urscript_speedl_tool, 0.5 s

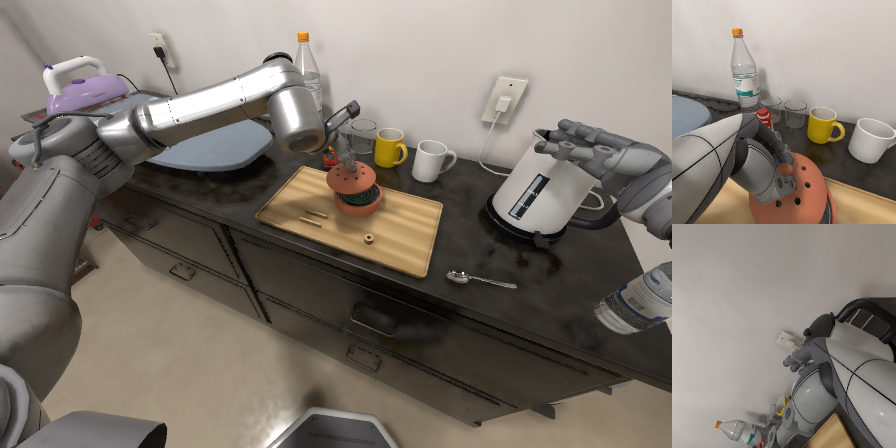R 324 183 347, -69 -4 73, 71 20 68, 104, tips 9 -10 133, 25 112 135, 7 113 135, -11 113 131. L 34 347 531, 53 84 13, 23 0 -97, 16, tips 16 -33 134, 25 -63 135, 6 -67 135, -11 -46 60. Camera 465, 0 73 68, 100 0 0

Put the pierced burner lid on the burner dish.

speedl(in_tool([0.000, 0.000, 0.000, 0.00, 0.00, 0.00]), a=5) # right
rq_move(0) # right
set_thumb([0.000, 0.000, 0.000]) # right
set_index([0.000, 0.000, 0.000]) # right
set_middle([0.000, 0.000, 0.000]) # right
set_ring([0.000, 0.000, 0.000]) # right
speedl(in_tool([0.014, 0.031, 0.044, 0.00, 0.00, 0.00]), a=5) # left
rq_move(252) # left
set_thumb([0.000, 0.000, 0.000]) # left
set_index([0.000, 0.000, 0.000]) # left
set_middle([0.000, 0.000, 0.000]) # left
set_ring([0.000, 0.000, 0.000]) # left
